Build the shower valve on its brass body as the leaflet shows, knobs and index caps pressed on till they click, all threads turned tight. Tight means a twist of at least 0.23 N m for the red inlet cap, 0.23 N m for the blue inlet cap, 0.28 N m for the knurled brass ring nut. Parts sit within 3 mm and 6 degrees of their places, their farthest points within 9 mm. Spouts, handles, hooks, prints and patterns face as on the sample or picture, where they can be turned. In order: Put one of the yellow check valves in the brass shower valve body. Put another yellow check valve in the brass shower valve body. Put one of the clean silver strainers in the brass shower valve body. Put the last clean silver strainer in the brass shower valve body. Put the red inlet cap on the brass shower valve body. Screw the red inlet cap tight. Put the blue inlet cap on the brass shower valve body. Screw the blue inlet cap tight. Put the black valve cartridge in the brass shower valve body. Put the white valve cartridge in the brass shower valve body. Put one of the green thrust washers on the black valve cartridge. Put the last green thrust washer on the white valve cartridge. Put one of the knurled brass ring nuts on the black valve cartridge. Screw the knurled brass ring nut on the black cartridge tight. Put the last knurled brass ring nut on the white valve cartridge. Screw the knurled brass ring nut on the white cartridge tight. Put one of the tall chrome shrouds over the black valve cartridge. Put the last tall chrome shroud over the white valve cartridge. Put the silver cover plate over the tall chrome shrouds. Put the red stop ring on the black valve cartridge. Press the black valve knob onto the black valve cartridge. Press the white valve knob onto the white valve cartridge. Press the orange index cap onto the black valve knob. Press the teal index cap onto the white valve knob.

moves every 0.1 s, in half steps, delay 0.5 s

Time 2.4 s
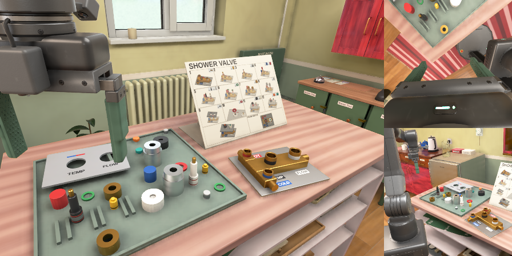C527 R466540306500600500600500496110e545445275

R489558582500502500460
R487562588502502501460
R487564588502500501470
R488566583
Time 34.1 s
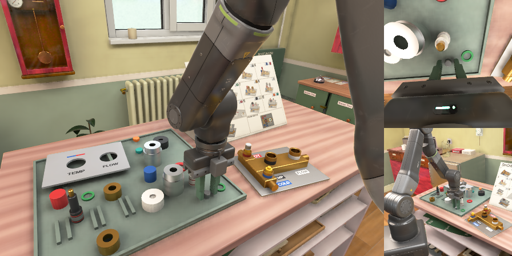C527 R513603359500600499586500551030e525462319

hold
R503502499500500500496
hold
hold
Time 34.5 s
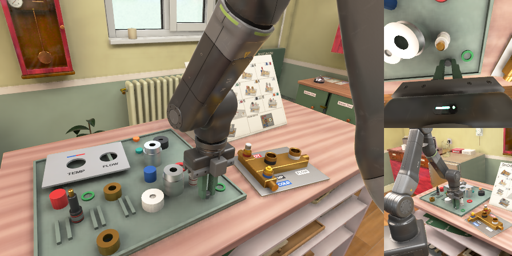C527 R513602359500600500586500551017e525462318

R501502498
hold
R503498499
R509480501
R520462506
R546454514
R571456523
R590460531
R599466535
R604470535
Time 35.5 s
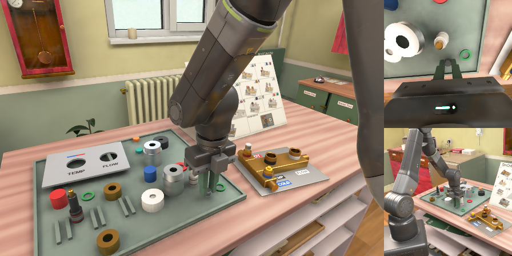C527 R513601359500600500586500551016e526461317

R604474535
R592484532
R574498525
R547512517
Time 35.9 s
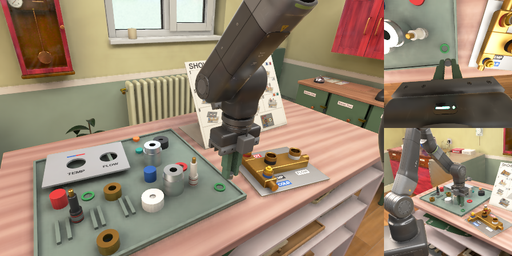C527 R529590364499600500586501551016e538455314

R523520508
R506516502
R501508498
hold
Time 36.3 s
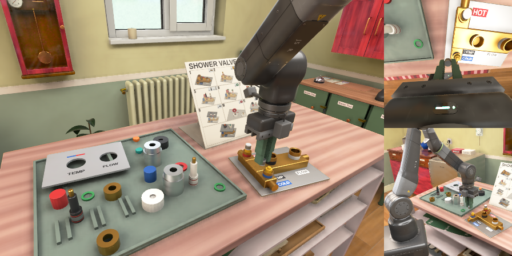C527 R549585372499600500586501551016e550453315

hold
R501502498
R500506500
R498512499
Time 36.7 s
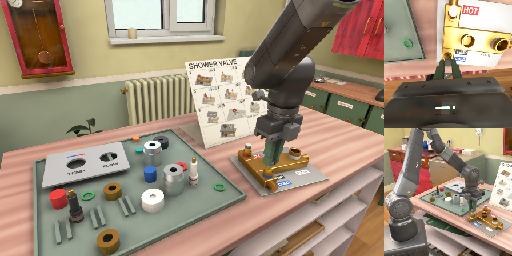C527 R554588373500600500586500551016e552455319

R499514497
R501512498
R501508498
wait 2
R501504498500500500510
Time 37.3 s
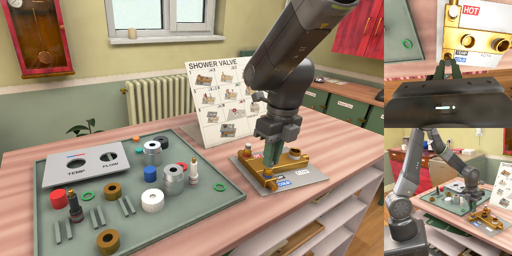C527 R554589374500600500586500551016e551456321

R501504498500500500509
hold
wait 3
R499488497
R498468496
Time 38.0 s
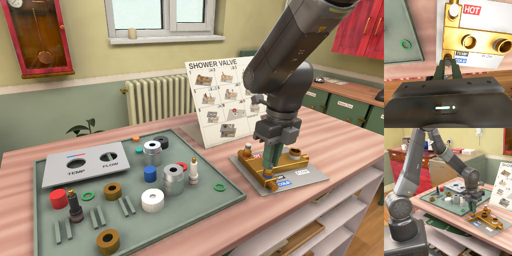C527 R554591374500600500586500551016e551456322

R483454493501492498500
R458450491500476500500
R430458487500466500519
R411472482500464500500
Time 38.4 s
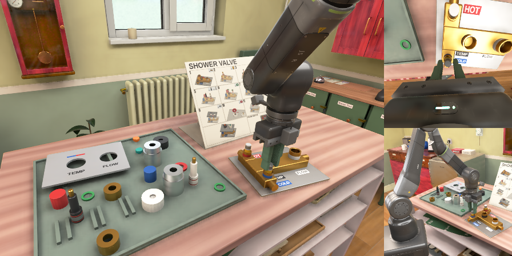C527 R554591374500600500586500551025e551456322

R401484480500462500500
R398494480500462500500
R398498480499464502500
R398500480499464502500
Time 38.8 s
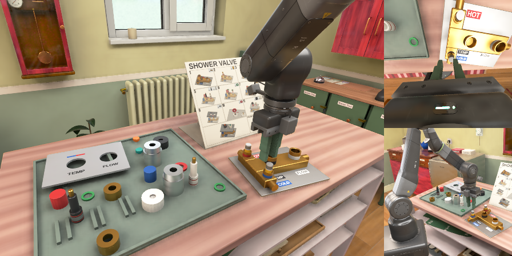C527 R550582373500600500582500558025e551453314

R398502480501462503500
R398502480501462503500
R399500478499464502500
R399500478500464500500
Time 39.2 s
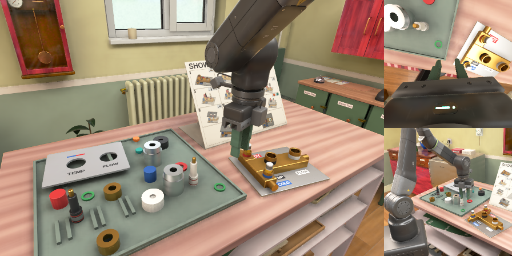C527 R529578369501600500563499578044e544452308

R398500480500462500500
R400500481499462502500
R400500481501464503500
R401500480501464503500
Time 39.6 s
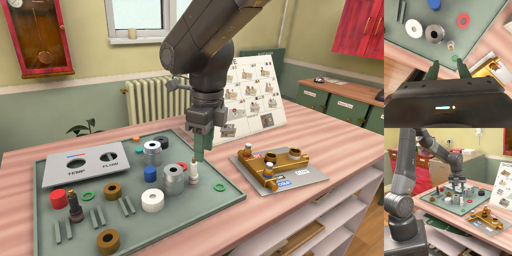C527 R507578365500600500539500592044e535453307

R399500478500462500500
R400500481500462500500
R400502481499464502500
R401500480499464502500
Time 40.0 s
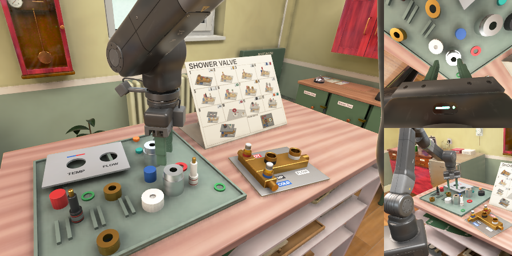C527 R487578361501600500516500599044e524457306

R399502478499464502500
R398502480501464503500
R408506482502462501500
R425512483500462500500
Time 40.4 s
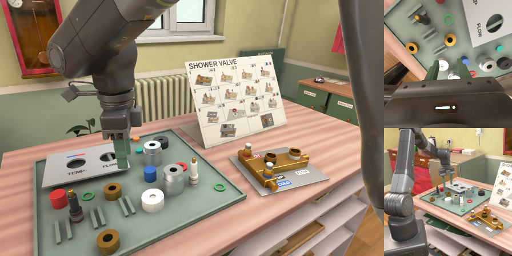C527 R462577357501600500484500599044e513462305

R446518488499468502500
R467520495501476503500
R487516498502484501500
R497508498
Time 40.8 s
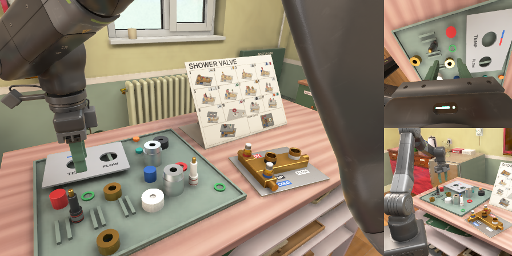C527 R443578353500600500462500592044e501469304

hold
R503500499499500502500
hold
hold
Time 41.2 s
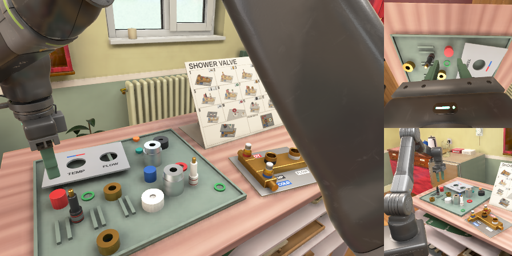C527 R428580350500600500439500580044e493476303

R503524499
R503548499
R502562501
R500558500
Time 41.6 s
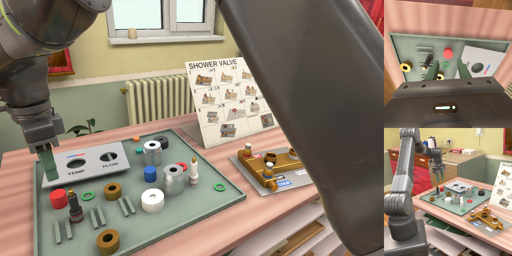C527 R427582350500600500435500576044e492477303

R503556499
R503548499
R503536499
R501522498
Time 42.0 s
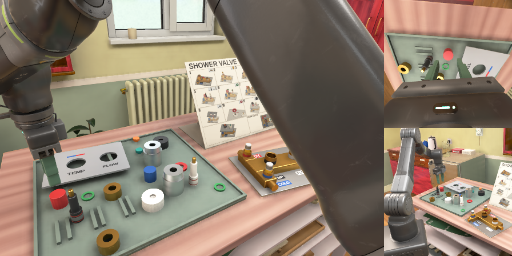C527 R427587350500600500435500576044e491479304

R501510498
hold
R503500499500500500480
hold
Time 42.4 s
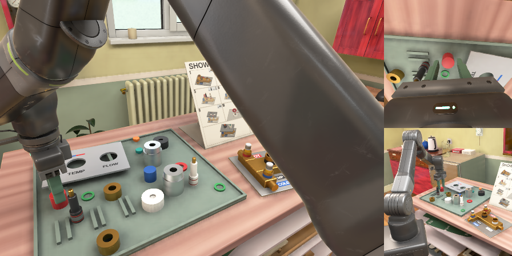C527 R427598350500600500435500576044e487484306

hold
hold
hold
hold
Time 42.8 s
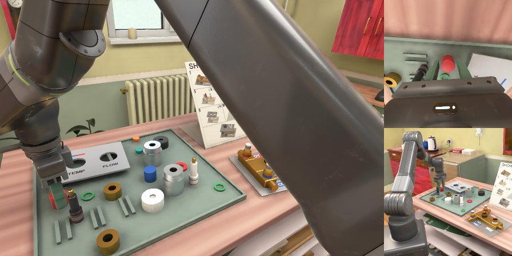C527 R427601350500600500435500576044e486486307

R504478501
R509454504500498500490
R528440509500494500500
R550440519500488500500
R572448529500484500500
R588462534500482500500
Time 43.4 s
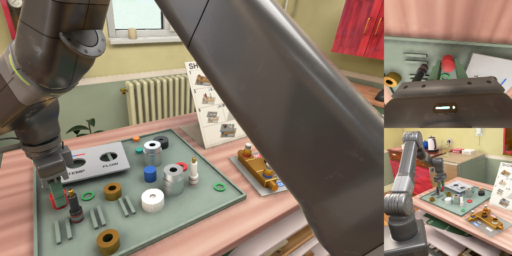C527 R427601350500600500435500576032e486486307

R595476537500482500500
R599484539501482498500
R600490540501484498500
R602492539500484500500
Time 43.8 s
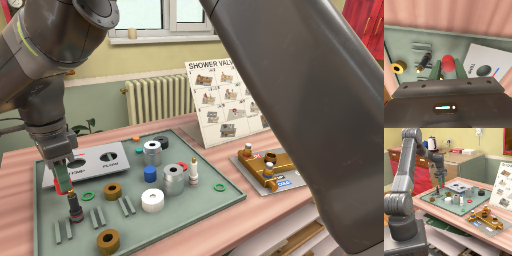C527 R432590353500600500432500573032e493478306

R600492538500482500500
R599492539501482498500
R599492539501484498500
R600492538500484500500
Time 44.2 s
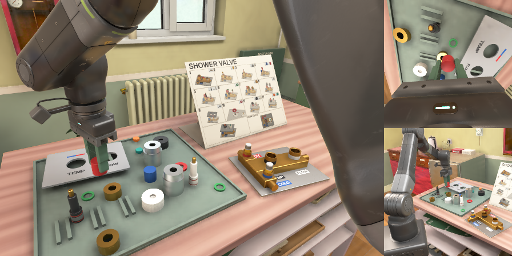C527 R449584359499600500424500565032e505469309

R602492539500482500500
R602494539501482498500
R599494539501484498500
R600492538500484500500
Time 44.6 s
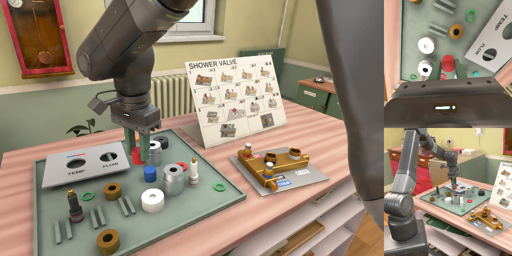C527 R473582369500600500415500553032e516463312

R600492538500484500500
R600492538501482498500
R600492538501482498500
R600494538500484500500
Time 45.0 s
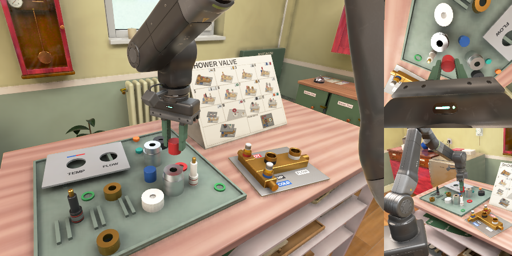C527 R492580377499600500410500543032e526460316

R600500538500484500500
R597508538501482498500
R580518532501482498500
R559528523501484498500
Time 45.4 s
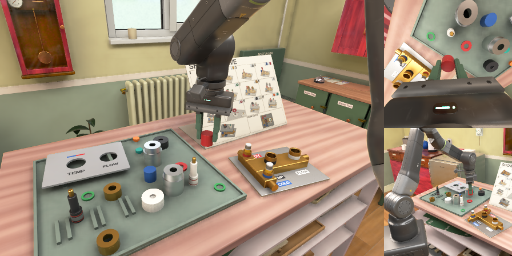C527 R516578386500600500405500530032e536458320

R534532511500488500500
R515530503500490500500
R503518499
hold
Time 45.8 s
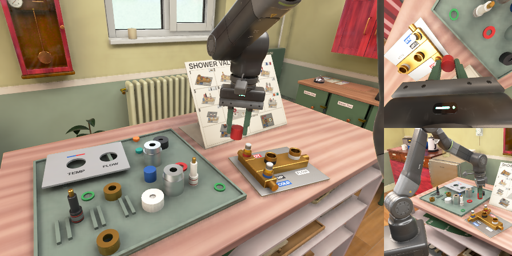C527 R537578394500600500402500517032e545459325

R499500497
hold
R501502498
R501510498
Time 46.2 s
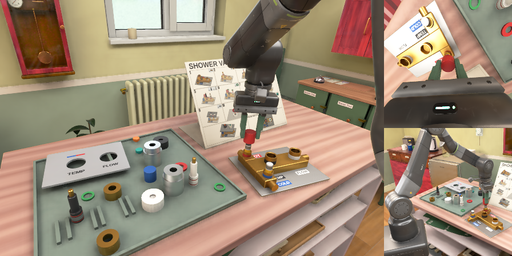C527 R545584398500600499400500507032e548462331

R502520497
R501530498
R501532498
R499526497
R499516497
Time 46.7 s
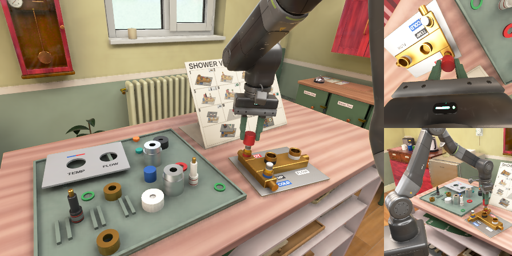C527 R545585398500600500400500507032e547462331

hold
R501504498
hold
hold
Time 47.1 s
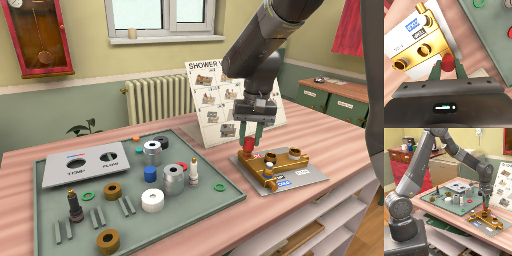C527 R545590398500600499400500507032e547465334

R501504498500546500500
R501504498500590500500
R501504498500610500500
R501504498500612500500
R501504498500612500500
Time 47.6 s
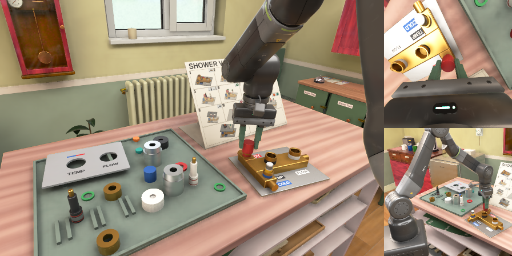C527 R545592398500600500400500507032e546465335

R501504498500612500500
R501504498500612500500
R501504498500612500500
R502504497500612500500
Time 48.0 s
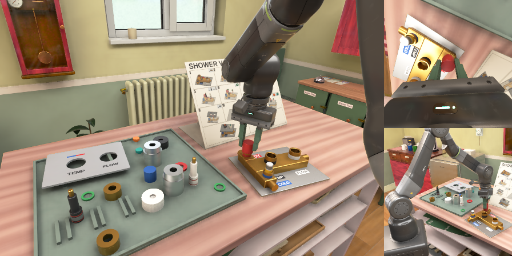C527 R545592398500600500423500564032e546466335

R502504497500612500500
R502504497500612500500
R502502497500612500500
R502502497500612500500
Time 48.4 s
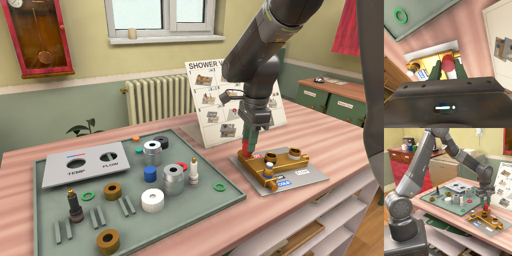C527 R545592398500600500484500599032e546465335

R502502497500612500500
R502502497500610500500
R502502497500610500500
R501502496500610500500
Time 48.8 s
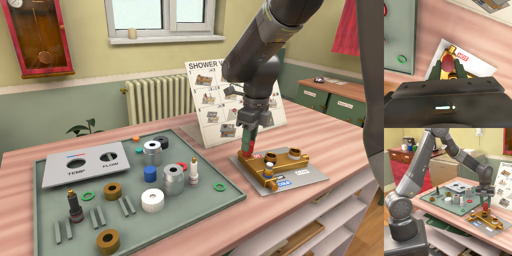C527 R545592398500600500569500573032e546465335

R501502496500610500500
R501502496500610500500
R501502496500612500500
R501502496499612502500
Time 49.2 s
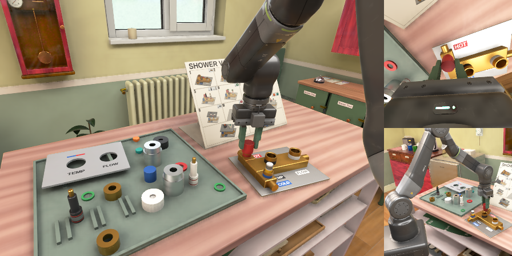C527 R545592398500600500600500499032e546465335

R499502497499610502500
R499502497500610500500
R499502497500610500500
R499502497499610502500
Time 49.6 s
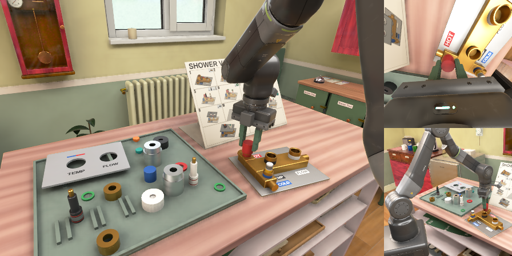C527 R545592398500600500568500427032e546465335

R499502497500610500500
R499502497500612500500
R501502498500604500510
R501500498500566500508
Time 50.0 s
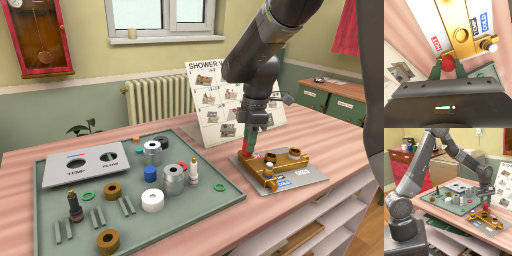C527 R545592398500600500493500400032e546466335

hold
hold
hold
hold
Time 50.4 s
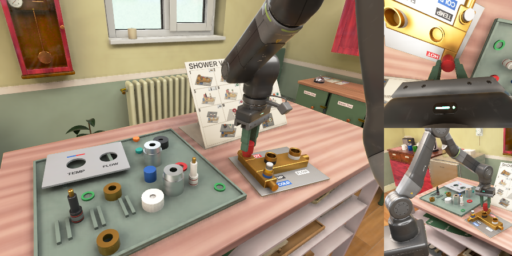C527 R545592398500600500423500437032e546466335

R501502498502492501500
R499502497500454500500
R499500497500414500500
R501500498500394500500
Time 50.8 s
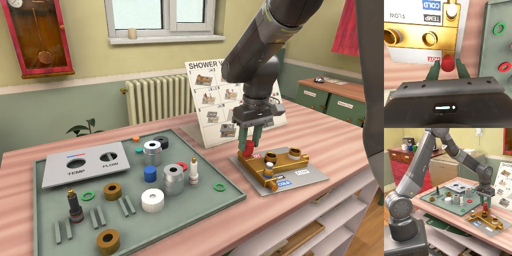C527 R545592398500600500412500452040e546466335

R501502498500390500500
R501502498500388500500
R501502498500388500500
R501500498500390500500
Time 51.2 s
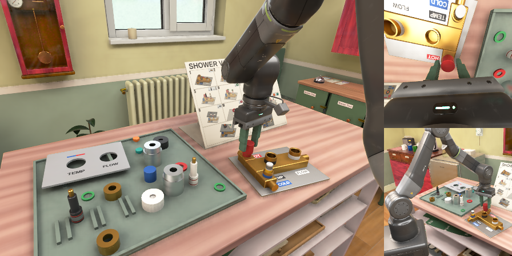C527 R545592398500600500425500434040e546466335

R501500498500390500500
R501500498500388500500
R501502498500388500500
R501502498500390500500
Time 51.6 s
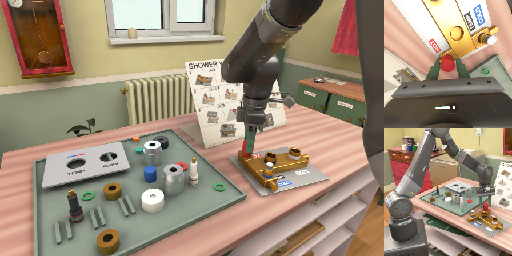C527 R545592398500600500497500400040e546466335

R501502498500390500500
R501500498500388500500
R501500498500388500500
R501500498500388500500
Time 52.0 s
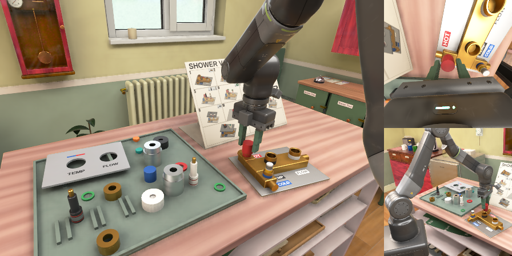C527 R545592398500600500571500430040e546465335

R501502498500390500500
R499502497500390500500
R499500497500388500500
R501500498500388500500
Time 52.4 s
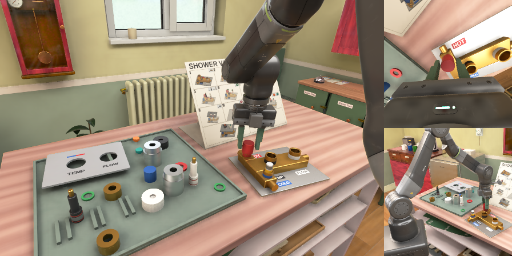C527 R545592398500600500600500504040e546466335

R501500498500390500500
R501502498500390500500
R501500498500388500500
R501500498502388501500
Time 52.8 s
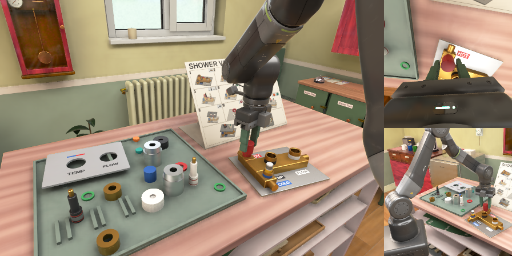C527 R545592398500600500565500576040e546466335

R501500498502388501500
R501502498501390498500
R501502498501390498500
R499502497500388500500
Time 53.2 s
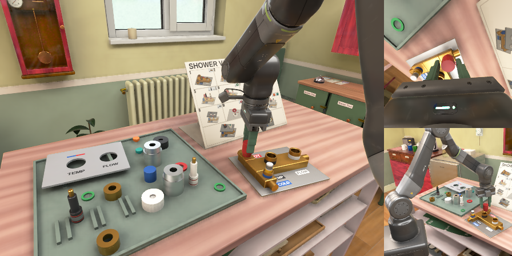C527 R545592398500600499489500599040e546466335

R501500498499396502500
R501500498500434500500
hold
hold
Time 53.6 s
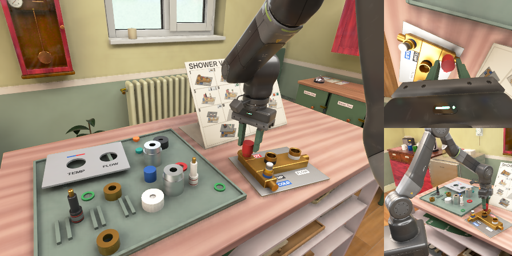C527 R545592398500600500419500559040e546466335

R501502498500500500484
hold
R501500498
hold
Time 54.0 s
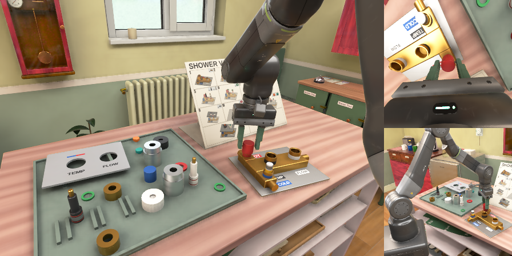C527 R545592398500600500400500504040e546466335

hold
hold
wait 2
R501502498502546501500
R501502498502592501500
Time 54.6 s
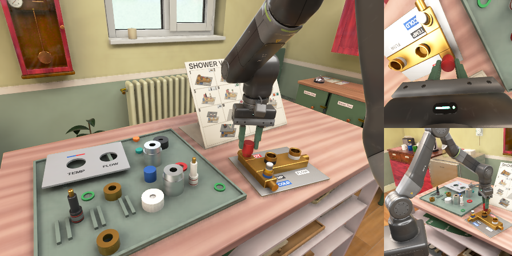C527 R545592398500600500400500503033e546466335

R501502498500610500500
R501502498500610500500
R501500498502612501500
R501500498502612501500
R501500498502612501500
R501500498502612501500
